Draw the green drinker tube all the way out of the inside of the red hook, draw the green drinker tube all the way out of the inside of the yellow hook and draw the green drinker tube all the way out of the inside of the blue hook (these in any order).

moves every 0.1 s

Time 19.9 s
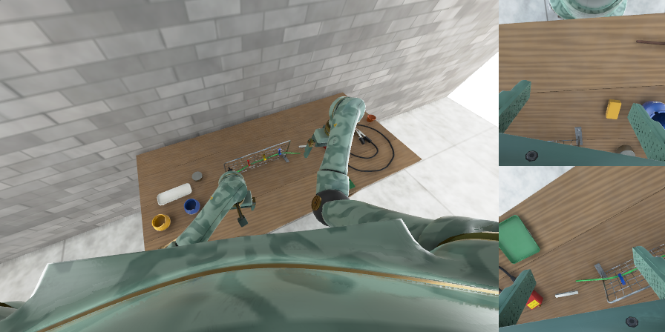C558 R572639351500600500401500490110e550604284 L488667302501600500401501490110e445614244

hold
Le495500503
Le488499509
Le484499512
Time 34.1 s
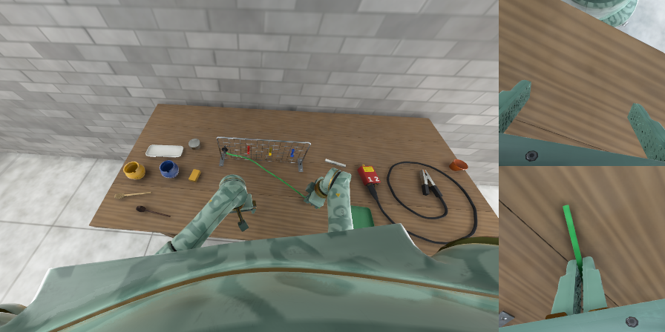C558 R562677317485598509447500415005e555616241 L488666299501600500401501490110e441614244

hold
hold
R500499500500500500526
hold
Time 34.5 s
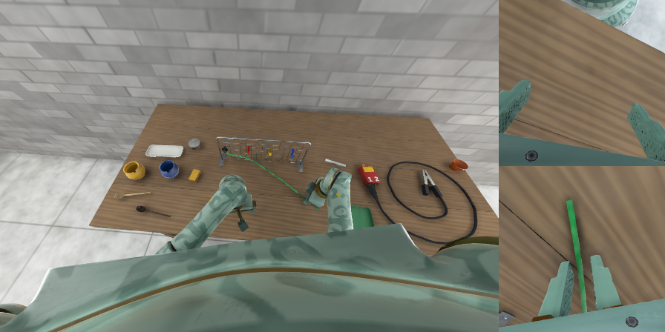C558 R562677317485598509447500415031e555616241 L488666299501600500401501490110e441614244

hold
hold
R501495500500500500521
R503484499
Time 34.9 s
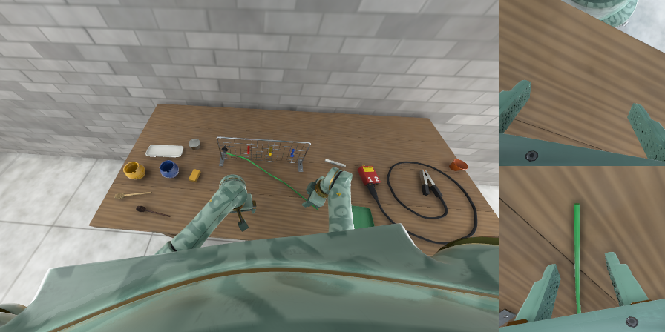C558 R562675317485598509447500415052e555616241 L488666299501600500401501490110e441614244

R506472497500500500522e501500497
R509462496e502500498
R512456495500500500523
R515453495
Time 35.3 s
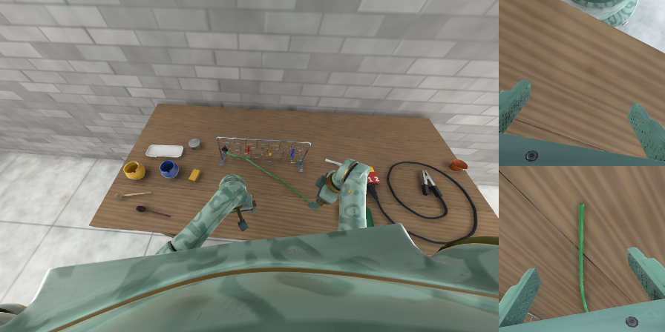C558 R567659315486598510447501415098e558616239 L489666299501600500401501490110e441614244

R516457495499500500512
R514466496
R509477497
R504489499
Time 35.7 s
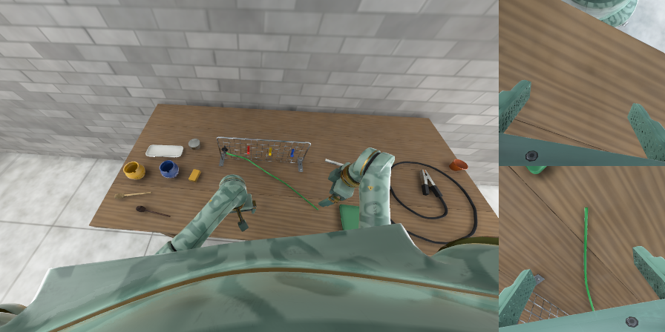C558 R571646314486599509446500416110e570615240 L488666299501600500401501490110e441614244

hold
hold
hold
hold
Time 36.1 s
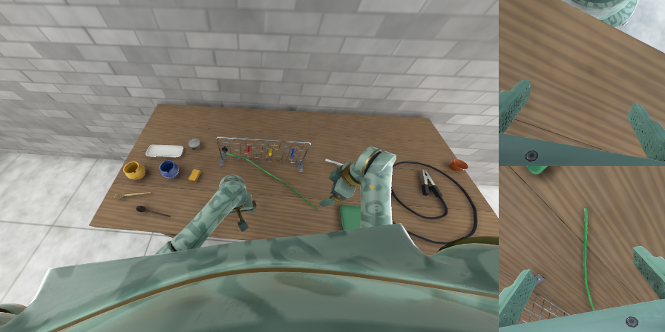C558 R571646314485599509447500415110e571615240 L488666299501600500401501490110e441614244

hold
hold
hold
hold
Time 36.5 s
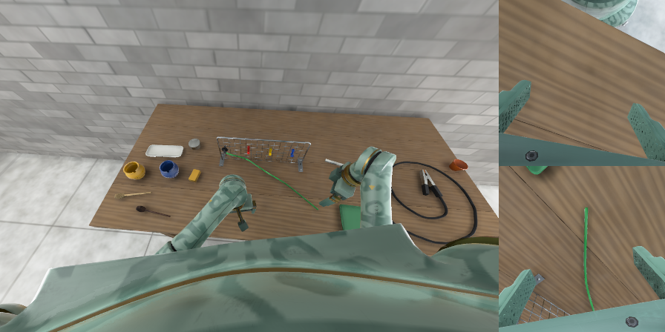C558 R571646314485599509447500415110e571615240 L488666299501600500401501490110e441614244

done
